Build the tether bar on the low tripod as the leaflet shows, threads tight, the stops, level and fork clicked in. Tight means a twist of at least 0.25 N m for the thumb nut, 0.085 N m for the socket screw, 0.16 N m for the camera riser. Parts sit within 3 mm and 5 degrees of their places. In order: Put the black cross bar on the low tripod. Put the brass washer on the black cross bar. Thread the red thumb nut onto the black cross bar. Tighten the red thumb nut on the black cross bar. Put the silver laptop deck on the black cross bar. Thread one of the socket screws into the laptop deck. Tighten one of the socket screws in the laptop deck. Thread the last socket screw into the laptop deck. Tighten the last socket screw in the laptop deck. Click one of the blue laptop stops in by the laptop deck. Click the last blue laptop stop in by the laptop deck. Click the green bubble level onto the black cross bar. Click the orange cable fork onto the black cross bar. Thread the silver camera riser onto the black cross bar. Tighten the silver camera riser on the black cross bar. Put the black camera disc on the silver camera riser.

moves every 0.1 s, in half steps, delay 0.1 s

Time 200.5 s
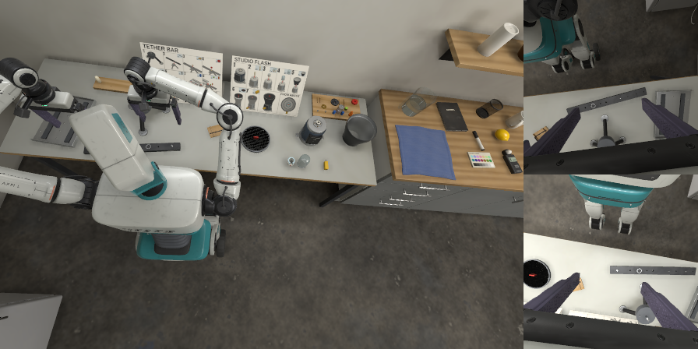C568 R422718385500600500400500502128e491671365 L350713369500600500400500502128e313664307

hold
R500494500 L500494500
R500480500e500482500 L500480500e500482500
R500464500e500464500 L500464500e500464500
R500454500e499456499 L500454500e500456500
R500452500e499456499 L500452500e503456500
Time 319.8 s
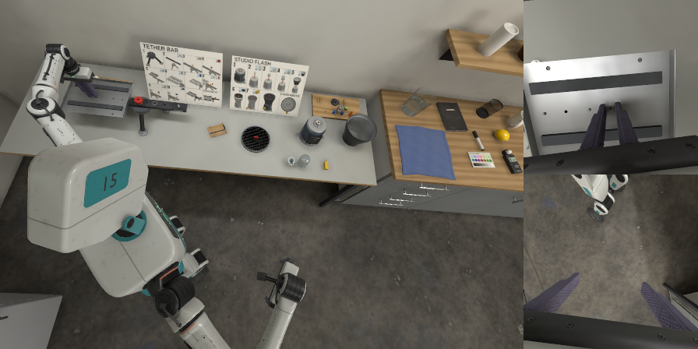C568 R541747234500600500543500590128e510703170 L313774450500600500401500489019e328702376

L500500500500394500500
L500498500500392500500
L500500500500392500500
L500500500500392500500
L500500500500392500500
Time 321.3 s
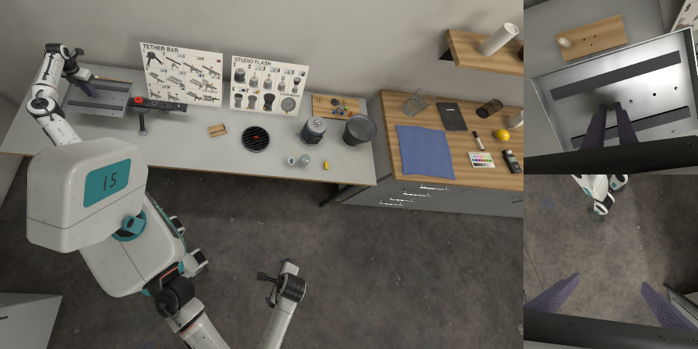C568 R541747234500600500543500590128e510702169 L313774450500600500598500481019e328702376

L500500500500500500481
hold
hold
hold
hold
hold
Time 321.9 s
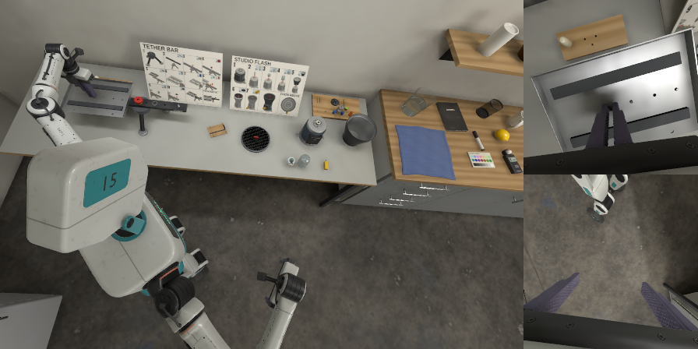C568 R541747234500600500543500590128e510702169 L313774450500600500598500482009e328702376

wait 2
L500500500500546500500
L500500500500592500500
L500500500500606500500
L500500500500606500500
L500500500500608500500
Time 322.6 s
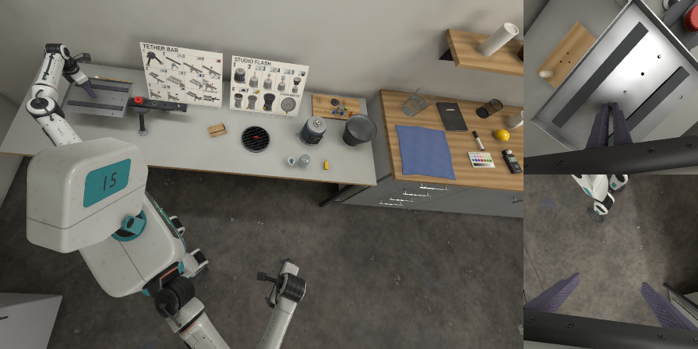C568 R541747234500600500543500590128e510702169 L313774450500600500559500420009e328701376

L500500500500608500500
L500500500499608499500
L500500500499606499500e499508501
L500500500500606500500
L500500500500608500500
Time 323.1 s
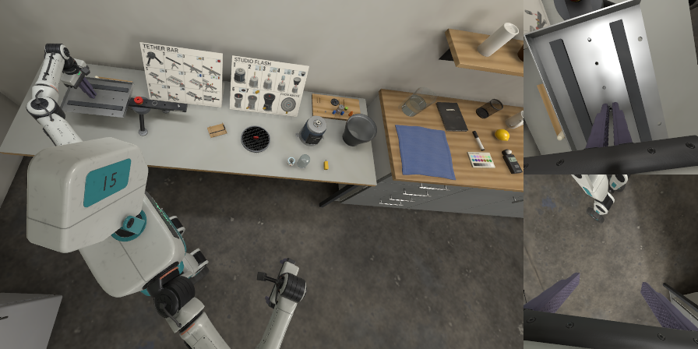C568 R541747234500600500543500590128e510702169 L313774450500600500472500404009e328702376

L500500500500608500500
L500500500500608500500
L500500500500608500500
L500500500500606500500
L500500500499606499500
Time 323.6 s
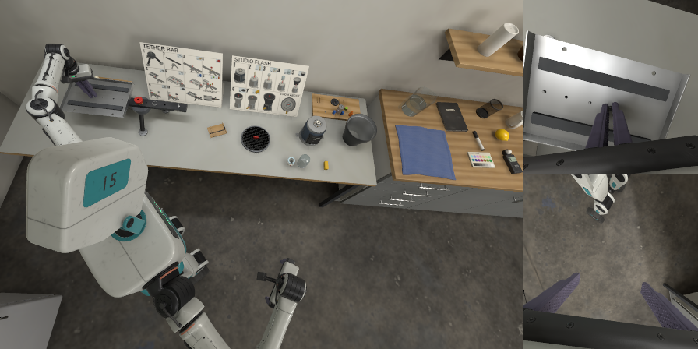C568 R541747234500600500543500590128e510702169 L313774450500600500403500475009e327702376

L500500500499608499500
L500500500500608500500
L500500500500608500500
L500500500500608500500
L500500500500608500500
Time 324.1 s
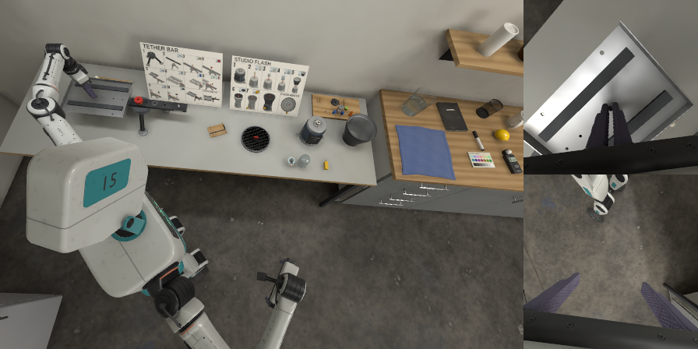C568 R541747234500600500543500590128e510702169 L313774450500600499436500577009e328702376

L500500500500608500500
L500500500500606500500
L500500500500606500500
L500500500499608499500
L500500500499608499500e500506503
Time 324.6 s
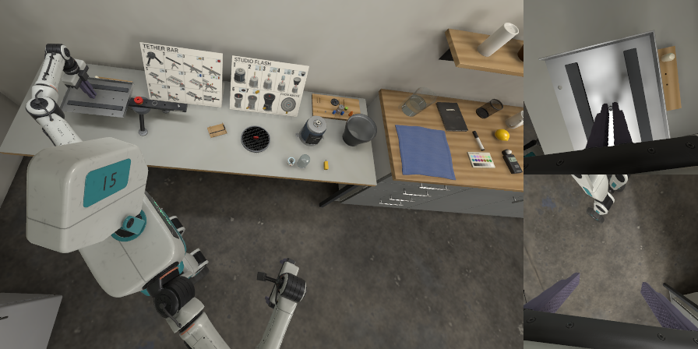C568 R541747234500600500543500590128e510702169 L313774450500600500533501594009e328702376

L500500500500608500500
L500500500500608500500
L500500500500600500510
L500500500500562500500
hold
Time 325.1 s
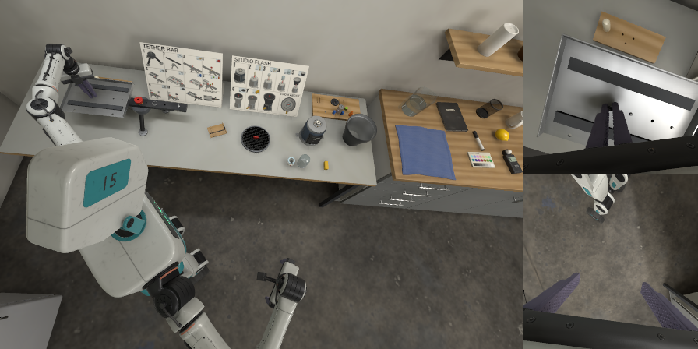C568 R541747234500600500543500590128e510702169 L313774450499600500594501534009e328702376

hold
hold
hold
L500502500500492500500
L500500500500454500500
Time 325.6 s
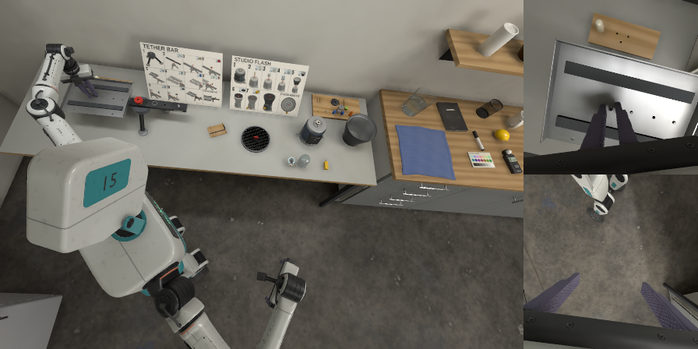C568 R541747234500600500543500590128e510702169 L313774450499600500594501535019e328702376

L500500500500414500500
L500500500500396500500
L500500500500394500500
L501500501500392500500
L501500501500392500500
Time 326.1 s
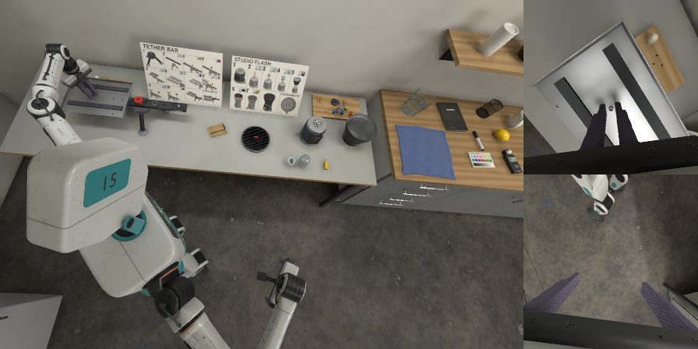C568 R541747234500600500543500590128e510702169 L313774450500600499527501596019e328702377

L500500500500394500500
L500500500501394501500
L500500500501392501500e495504497
L500500500500392500500
L499500499500392500500
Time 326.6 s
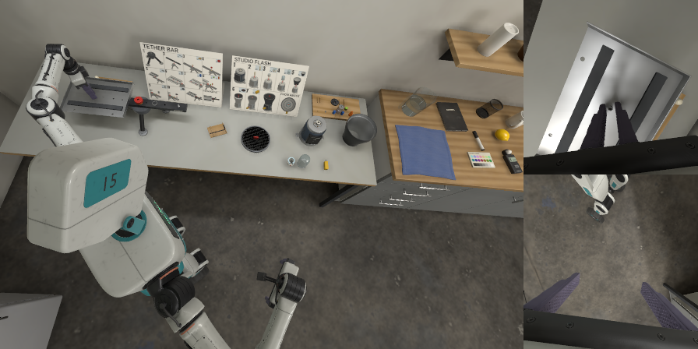C568 R541747234500600500543500590128e510703170 L313774450500600500432500573019e328702376

L500500500500392500500
L500500500500392500500
L501500499500392500500
L501500499500394500500
L499500499500394500500
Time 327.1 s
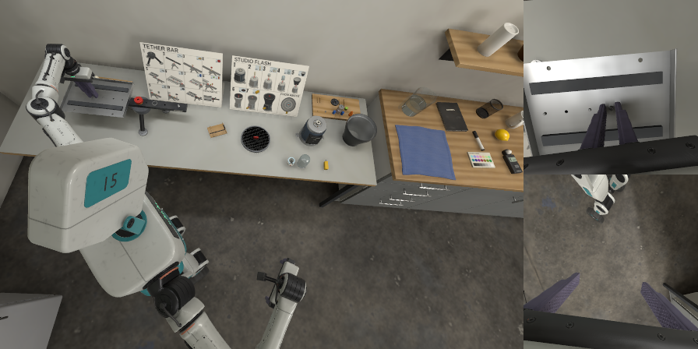C568 R541747234500600500543500590128e510703170 L314774450499600500402499479019e328702376

L499500501500392500500
L500500500500392500500
L501500499500392500500
L500500500500392500500
L500500500500394500500
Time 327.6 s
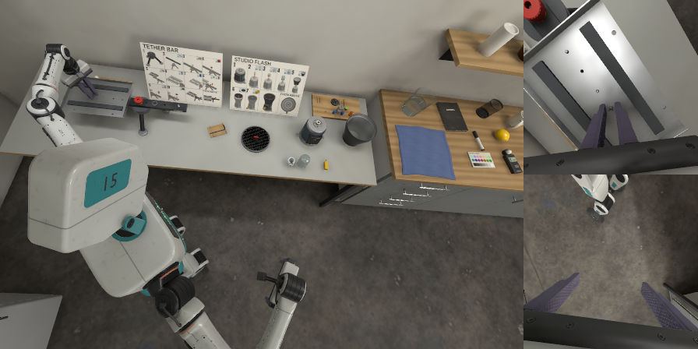C568 R541747234500600500543500590128e510703170 L313774450500600499468499405019e328702377

L500500500500394500500
Re500498500 L500500500501392501500e497506497
L501500501501392501500
L501500501501394499500
L499500499500394500500
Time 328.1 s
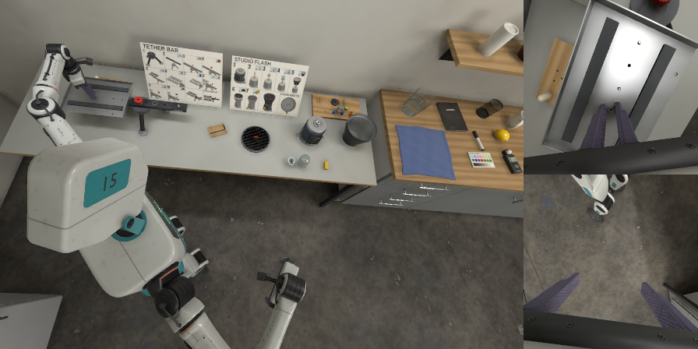C568 R541747234500600500543500590128e510703170 L314774450500600500564500423019e328702376

L500500500500392500500
L500500500500400500500
L500500500500438500500
L500500500500478500500
hold
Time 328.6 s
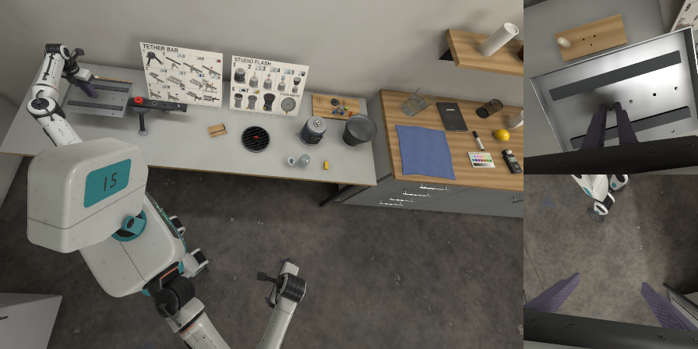C568 R541747234500600500543500590128e510703170 L314774450500600500598500482019e328702376

L500500500501502501481
hold
L499500501500500500500
hold
L500500500
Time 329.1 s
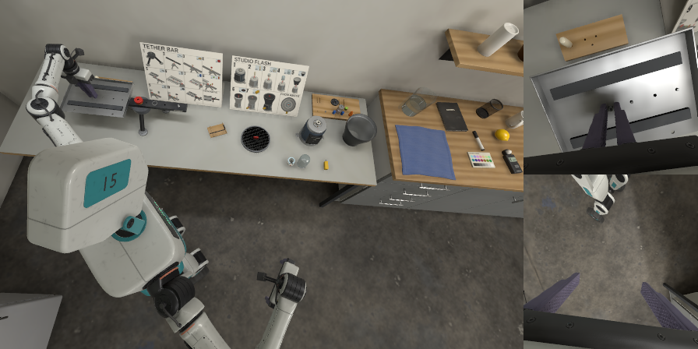C568 R541747234500600500543500590128e510703170 L313774450500600500598500482009e328702376

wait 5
L499500499
hold
hold
L499500499500546500500
L499500499500592500500
L499500499500606500500
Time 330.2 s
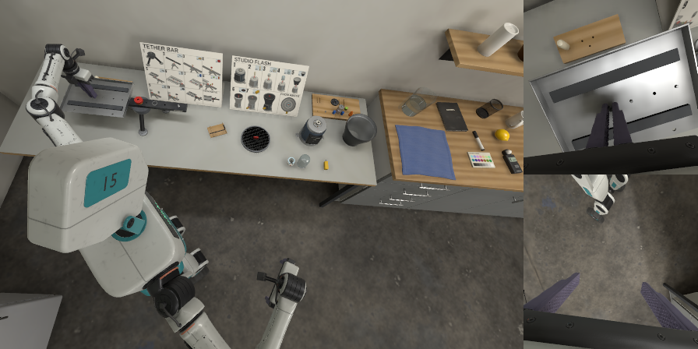C568 R541747234500600500543500590128e510703170 L313774450500600500595500468008e327702376

L499500499499606501500
L499500499499606501500
L499500499499608499500
L499500499499608499500
L499500499499606501500
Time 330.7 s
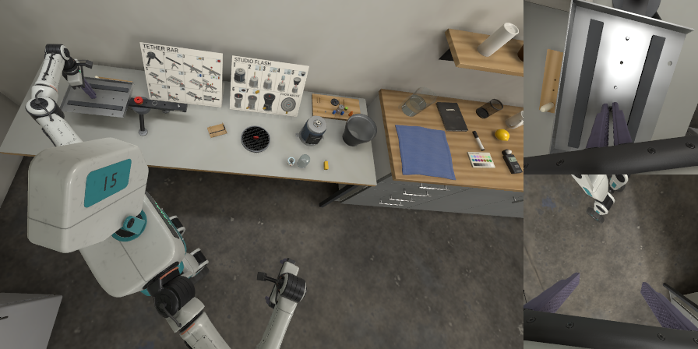C568 R541747234500600500543500590128e510703170 L313774450500600500522500402008e328702376

L499500499500606500500
L499500499500608500500
L499500499500608500500
L499500499500608500500
L499500499500608500500
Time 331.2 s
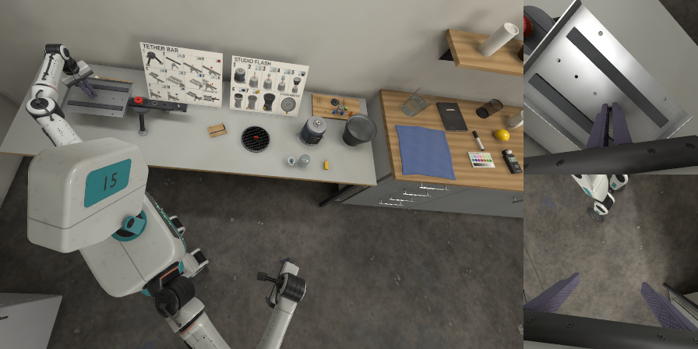C568 R541747234500600500543500590128e510703170 L313774450500600500421500439008e328702376

L500500500500608500500
L500500500500606500500
L500500500500606500500e497506500
L500500500500608500500
L500500500500608500500
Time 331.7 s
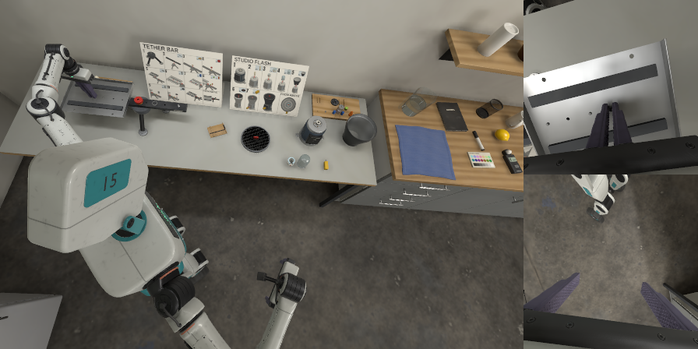C568 R541747234500600500543500590128e510703170 L313774450500600500403500526008e328702376

L500500500500608500500
L500500500500608500500
L500500500500608500500
L500500500500606500500
L500500500500606500500
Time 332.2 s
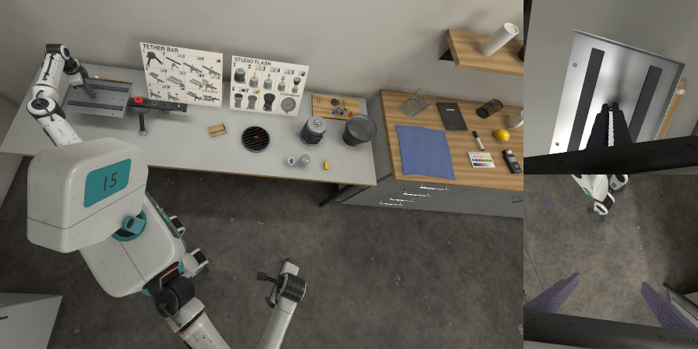C568 R541747234500600500543500590128e510702170 L313774450500600499483501598008e328702376

L500500500500608500500
L500500500500608500500
L500500500500608500500
L499500499499608499500
L499500499499600499511
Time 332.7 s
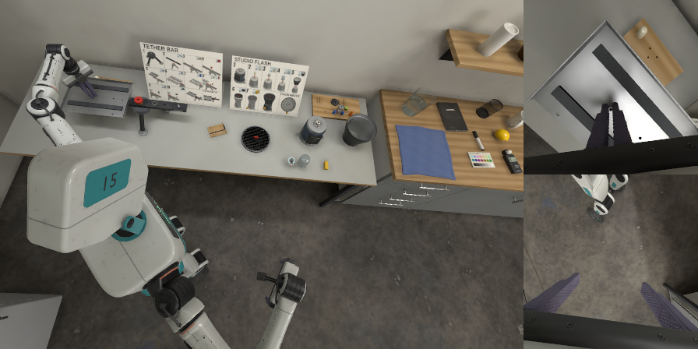C568 R541747234500600500543500590128e510702170 L313774450499600500568501573008e328702376

L499500499500562500500
hold
hold
L501500501500492500500
L501500501500454500500
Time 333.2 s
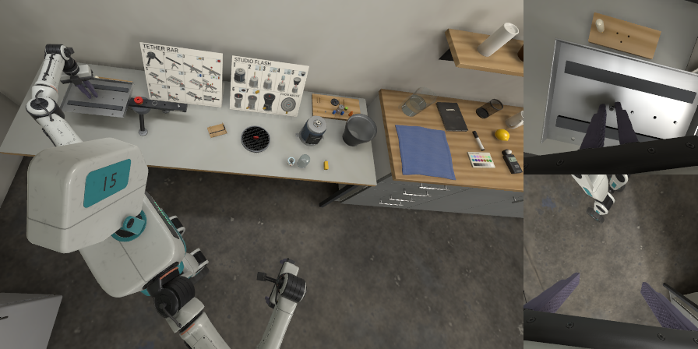C568 R541747234500600500543500590128e510702170 L313774450499600500594501534019e328702376

L500500500500414500500
L500500500500396500500e497506500
L500500500500392500500
L503500500500392500500
L500502500500392500500
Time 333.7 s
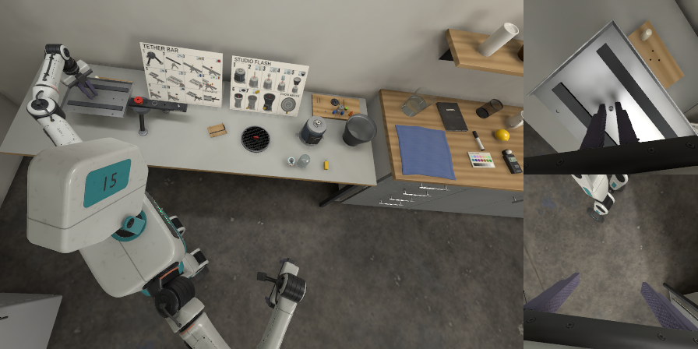C568 R541747234500600500543500590128e510702170 L313774450500600500537500593019e328703376

L500500500500392500500
L500500500500394500500
L500500500500394500500
L500500500500392500500
L500500500499392501500
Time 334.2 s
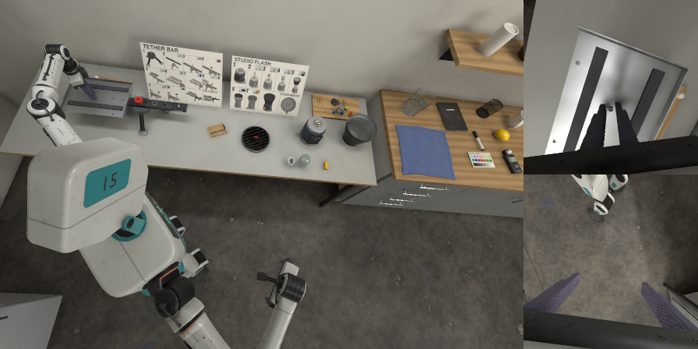C568 R541747234500600500543500590128e510702170 L313774450500600500448500585019e328702376

L500500500499392501500
L500500500500392500500
L500500500501394501500
L501500499500394500500
L501500499500392500500
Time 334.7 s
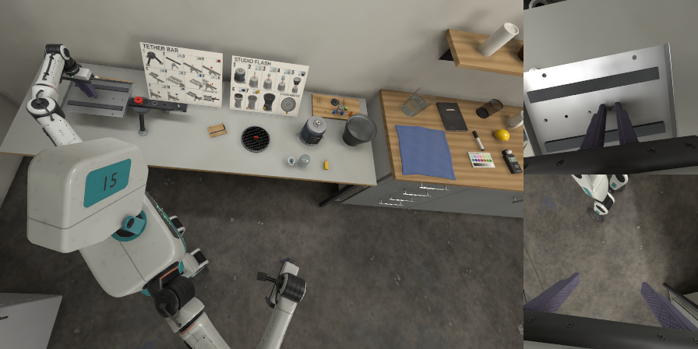C568 R541747234500600500543500590128e510702170 L313774450499600500401499489019e328702376

L500500500500392500500
L500500500500392500500e497506500
L500500500500392500500
L500500500500394500500
L500500500500394500500
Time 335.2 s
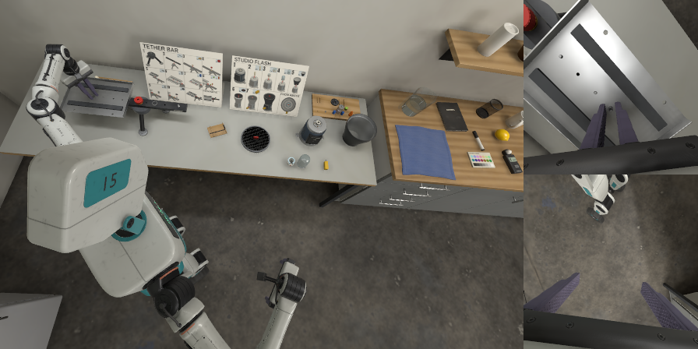C568 R541747234500600500543500590128e510702170 L313774450500600500458500409019e328702376

L501500501500392500500
L500500500500392500500
L500500500501392501500
L500500500501392501500
L500500500500394500500
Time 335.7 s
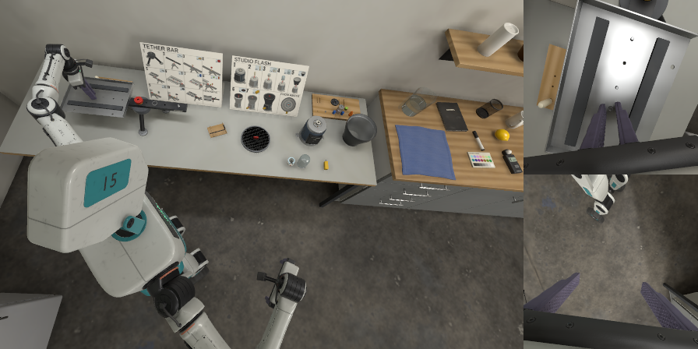C568 R541747234500600500543500590128e510702170 L313774450500600500556500417019e328702376

L499500499500394500500
L500500500500400500500
L500498500500438500500
L500500500500478500500
hold
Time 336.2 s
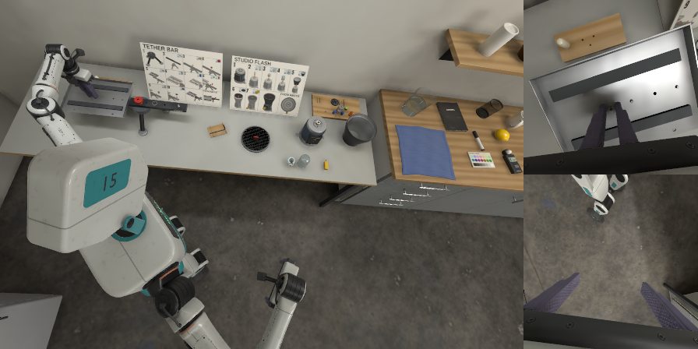C568 R541747234500600500543500590128e510702170 L313774450500600499598500482019e328702376

L500500500500502500481
hold
L500500500
hold
hold
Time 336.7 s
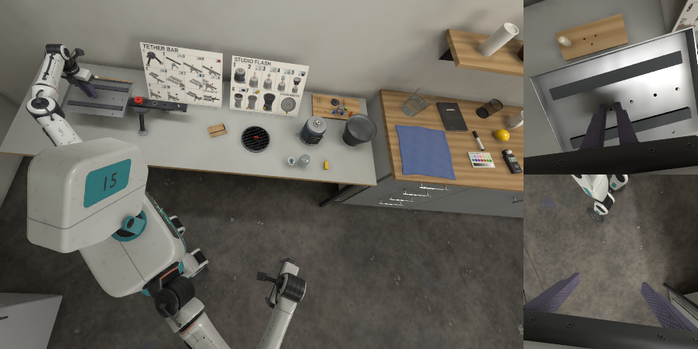C568 R541747234500600500543500590128e510702170 L313774450500600500598500481009e328702376

hold
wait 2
L500500500500544500500
L500500500500590500500
L500500500500606500500
L500500500500608500500
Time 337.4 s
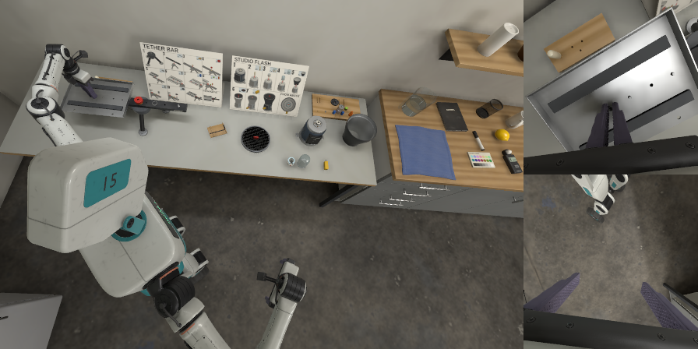C568 R541747234500600500543500590128e510702170 L313774450500600500586500450009e328701376

L500500500500608500500
L500500500499606499500e497508500
L500500500499606499500
L500500500499608499500
L500500500500608500500
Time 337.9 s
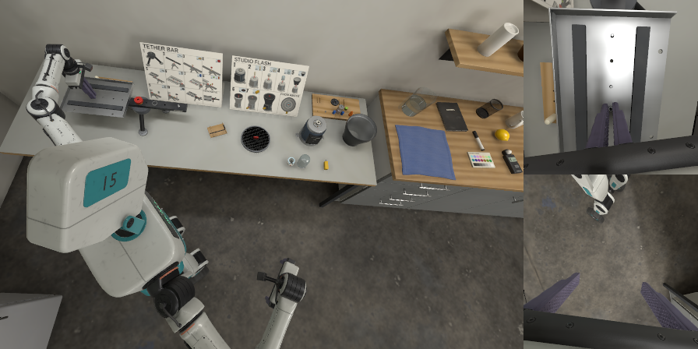C568 R541747234500600500543500590128e510702169 L313774450500600500502500400009e328702376

L500500500500608500500
L500500500500608500500
L500500500500608500500
L499500499500608500500
L499500499500606500500
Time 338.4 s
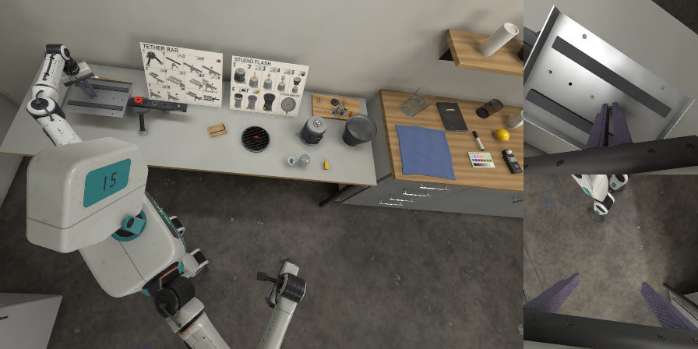C568 R541747234500600500543500590128e510702169 L313774450500600500410500456009e328702376

L499500499500606500500
L499500499500608500500
L499502499499608501500
L499502499499608501500
L499502499500608500500
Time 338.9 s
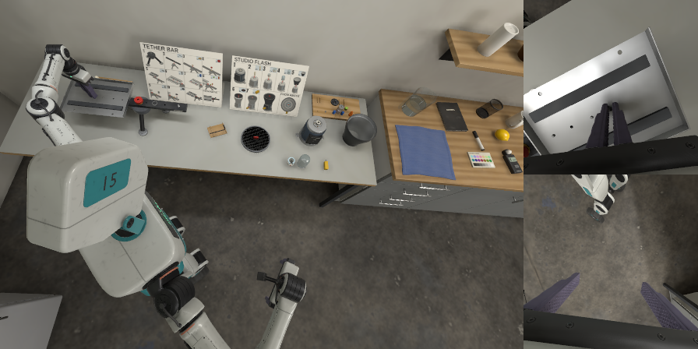C568 R541747234500600500543500590128e510702169 L313774450500600500416500554009e328702376

L499502499500606500500
L499502499499606501500
L499502499499608501500
L499502499500608500500
L499502499500608500500
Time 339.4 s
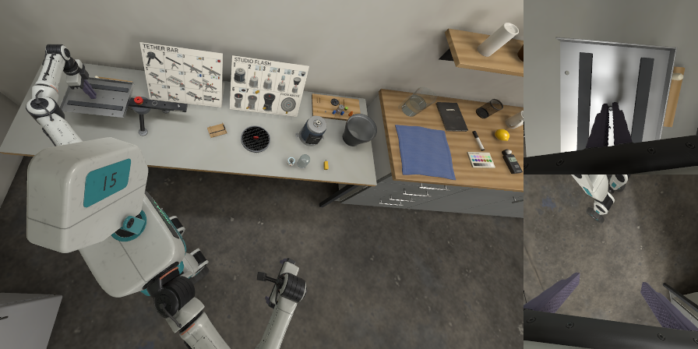C568 R541747234500600500543500590128e510702169 L314774450500600500503500600009e327702376

Re499500501 L499502499500608500500e501508501
L499502499500606500500
L499502499500606500500
L499502499499600501510
L500502500499562501500
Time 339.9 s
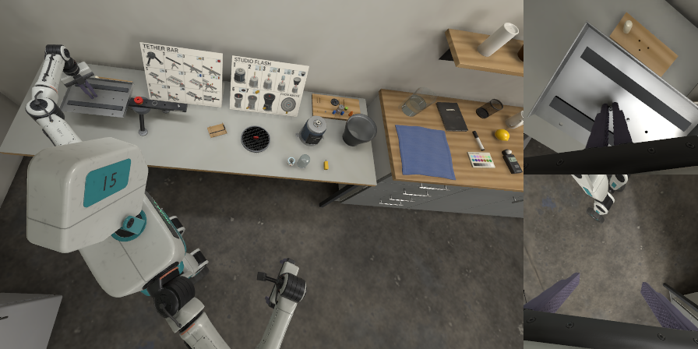C568 R541747234500600500543500590128e510702169 L313774450500600500587500550009e327702376

L500502500500522500500
hold
hold
hold
hold
hold
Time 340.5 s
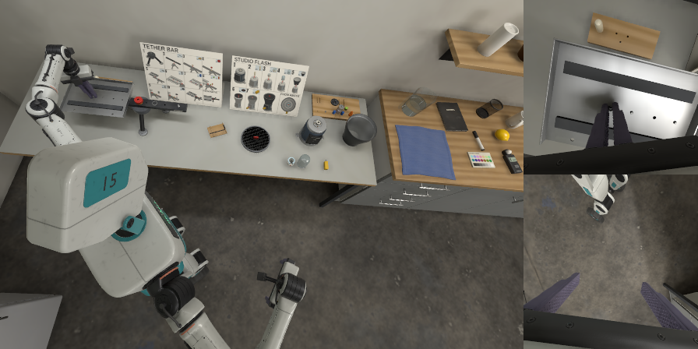C568 R541747234500600500543500590128e510702169 L313774450500600500595500533009e327702376

hold
L500500500
L500500500500492500500
L500500500500454500500
L501500501500414500500
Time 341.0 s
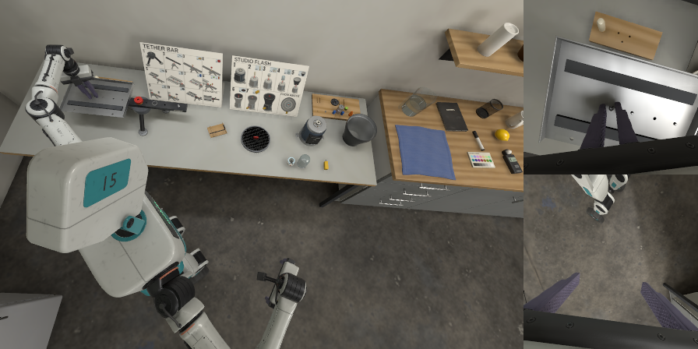C568 R541747234500600500543500590128e510702169 L313775449500600500588500547019e327702376

L501500501500398500500
L500500500500394500500
L500500500500392500500
L499500501500394500500
L500500500500394500500
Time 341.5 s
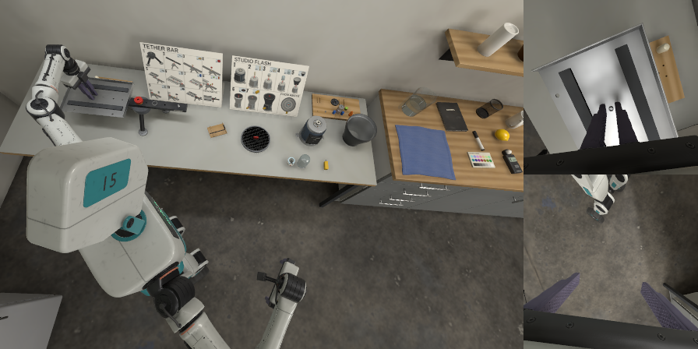C568 R541747234500600500543500590128e510702169 L313775450500600500508500600019e328702376

L500500500500394500500
L500500500500394500500
L500500500500394500500
L500500500500394500500
L500500500500394500500e499506501
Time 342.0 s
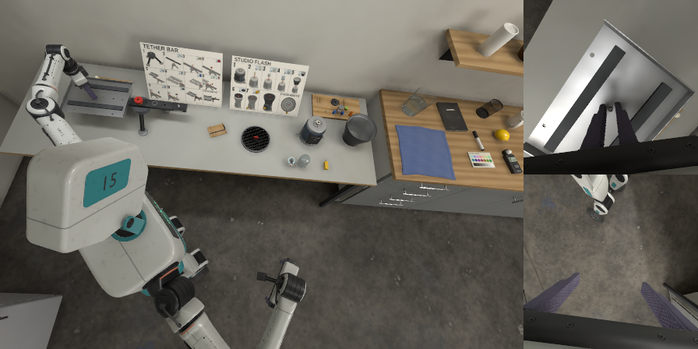C568 R541747234500600500543500590128e510702169 L313775450500600500419500559019e328702376

L500500500500394500500
L500500500500394500500
L500500500500394500500
L500500500500392500500
L500500500500392500500
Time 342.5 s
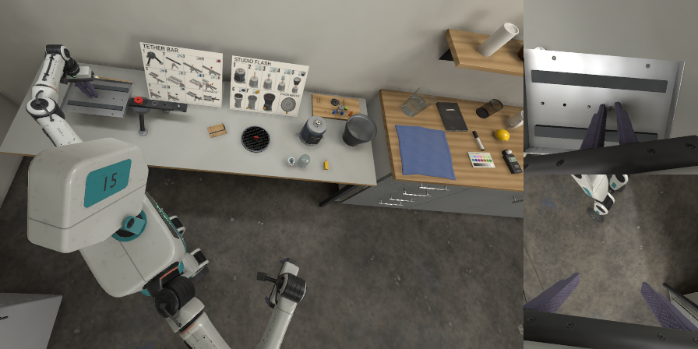C568 R541747234500600500543500590128e510703170 L313775450500600500407500462019e328702376

L501500499500402500500
L501500499500440500500
L499500499500478500500
hold
L500500500500500500481
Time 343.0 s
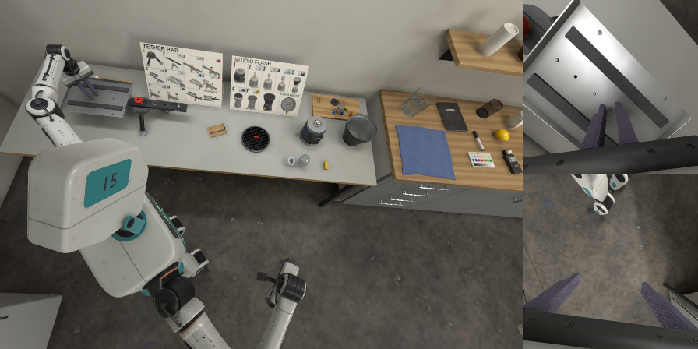C568 R541747234500600500543500590128e510703170 L313775450500600500435500424019e327702376

hold
hold
hold
hold
hold
L499500499499544499500
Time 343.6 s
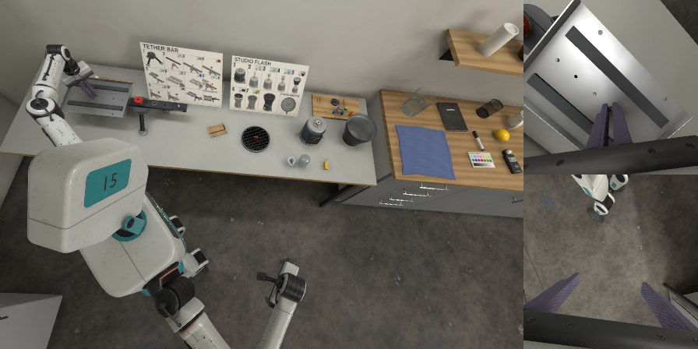C568 R541747234500600500543500590128e510703170 L313775450499600500435500424009e327702376

L499500499499588499500
L500500500500602500500
L500500500500602500500
L499500499500604500500
L499500499500604500500
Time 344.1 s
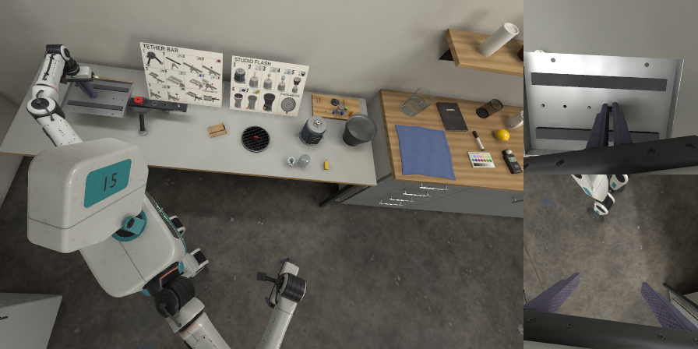C568 R541747234500600500543500590128e510703170 L313775450500600500400500506008e328702376

L499500499500602500500
L500500500500602500500
L500500500500602500500
L499500499500604500500
L499500499500604500500
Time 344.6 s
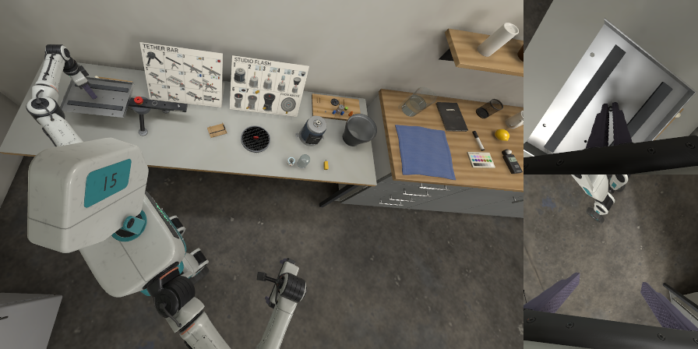C568 R541747234500600500543500590128e510703170 L313775450500600500449500586008e328702376

L499500499500602500500
Re500498500 L499500499500602500500e500508500
L500502500500596500500
L500500500500560500500
L500500500500522500500
